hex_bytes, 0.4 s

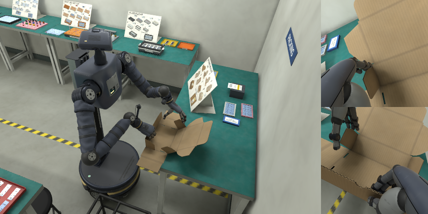R -15 1106 1038, 12 93 35, 95 0 -31, 0, tips 15 42 123, 20 54 124, 4 54 124, -12 53 122, -27 54 109. L 143 1068 1124, -10 98 -19, -98 -7 18, 96, tips 15 21 117, 21 -114 120, 4 -116 120, -13 -116 117, -28 -111 98. Base. Camera 1956, 3 65 76, 100 -5 0

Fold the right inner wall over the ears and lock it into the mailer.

800800800800800800FFF80080080080080080080080080080080080080080080081C79A801800800800000800800800800800800800800800800800800800800800800800800
